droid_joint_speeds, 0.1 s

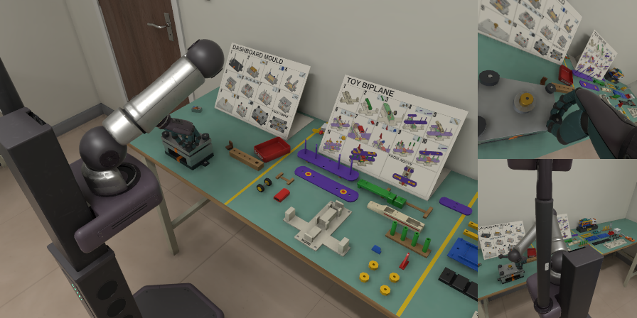R joints 14 65 62 128 69 -85 -33, 408 144 104, 4 -2 -100, 85 -52 4, 15, tips 23 34 123, 25 61 125, 5 67 125, -10 43 56, -22 41 51. Torso joints 751. Base. Camera -232 -829 941, 52 58 -63, 69 -72 -8

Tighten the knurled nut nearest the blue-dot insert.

[-0.01, 0.00, 0.00, 0.01, 0.00, -0.01, 0.01, 1.00, -0.007, -0.010, 0.017, 0.000, 0.000, 0.000, 0.000, -0.014, -0.006, 0.000, 0.000, 0.000, 0.000, 0.000, 0.000, 0.000, 0.000, 0.000, 0.00]
